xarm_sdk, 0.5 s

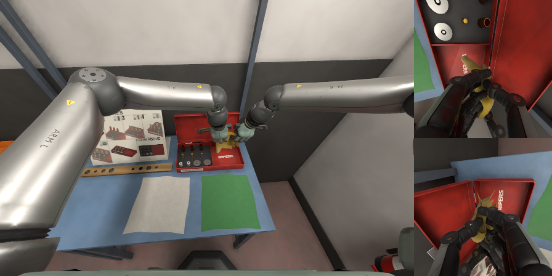R 643 -151 175, 39 20 -90, -91 -8 -41, 1, tips 0 -9 145, 23 -1 145, 0 10 148, -23 1 146. L 638 -68 175, 42 -14 -90, 91 7 42, 0, tips 0 8 144, 23 6 144, 0 -9 148, -23 4 144. Base. Head 0 45. Camera 137 -1 671, 70 0 -71, 0 -100 0
right.set_servo_cartesian([643.0, -151.0, 174.7, -155.3, 8.9, -80.9])
right.set_gripper_position(6)
right.move_thumb(0.0, -8.6, 144.7)
right.move_index(23.0, -0.6, 144.7)
right.move_middle(0.0, 10.0, 148.1)
right.move_ring(-23.0, 0.9, 146.2)
left.set_servo_cartesian([637.6, -68.2, 175.0, 155.0, 8.8, 90.3])
left.set_gripper_position(0)
left.move_thumb(0.0, 8.3, 144.1)
left.move_index(23.0, 5.6, 143.7)
left.move_middle(0.0, -9.0, 148.2)
left.move_ring(-23.0, 3.6, 144.0)
base.move(0.0, 0.0, 0.0)
head.move(0.0, 45.0)

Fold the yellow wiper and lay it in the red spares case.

right.set_servo_cartesian([649.5, -150.4, 146.8, -161.5, 9.3, -81.8])
right.set_gripper_position(0)
right.move_thumb(0.0, 2.6, 139.3)
right.move_index(23.0, -0.6, 144.8)
right.move_middle(0.0, -1.1, 143.7)
right.move_ring(-23.0, -3.8, 143.9)
left.set_servo_cartesian([643.9, -67.1, 147.7, 161.2, 9.2, 91.3])
left.move_thumb(0.0, -0.4, 140.1)
left.move_index(23.0, 5.5, 143.7)
left.move_middle(0.0, 0.7, 144.3)
left.move_ring(-23.0, 4.1, 143.7)
